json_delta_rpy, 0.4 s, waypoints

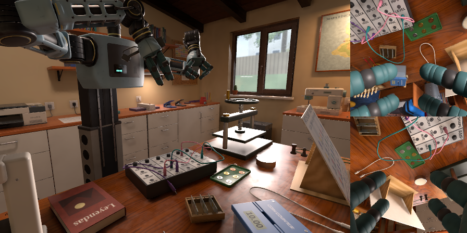R 439 -138 1146, 32 30 -90, -68 73 0, 47, tips 19 -32 131, 19 31 131, -19 32 131, -19 -32 131. L 440 132 1146, 32 -30 -90, 68 73 0, 20, tips 19 18 109, 19 -18 109, -19 -17 109, -19 18 109. Base. Camera 813 -661 1135, -53 83 -18, 85 53 -1

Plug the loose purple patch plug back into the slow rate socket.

{"right": {"position": {"x": 1.3, "y": 2.3, "z": -0.2}, "rotation": {"roll": -0.6, "pitch": 0.7, "yaw": 0.0}, "thumb": {"thumb_x": 0.0, "thumb_y": 0.7, "thumb_z": 0.0}, "index": {"index_x": 0.0, "index_y": 0.4, "index_z": 0.0}, "middle": {"middle_x": 0.0, "middle_y": 1.0, "middle_z": 0.1}, "ring": {"ring_x": 0.0, "ring_y": -0.8, "ring_z": 0.2}}, "left": {"position": {"x": 1.2, "y": 2.6, "z": -0.7}, "rotation": {"roll": -0.1, "pitch": -0.2, "yaw": 0.1}, "thumb": {"thumb_x": 0.0, "thumb_y": 0.2, "thumb_z": 0.1}, "index": {"index_x": 0.0, "index_y": -0.3, "index_z": 0.2}, "middle": {"middle_x": 0.0, "middle_y": -0.3, "middle_z": 0.2}, "ring": {"ring_x": 0.0, "ring_y": 0.3, "ring_z": 0.2}}, "base": {"forward": -7.7, "left": -5.4, "turn_left": -1.8}}
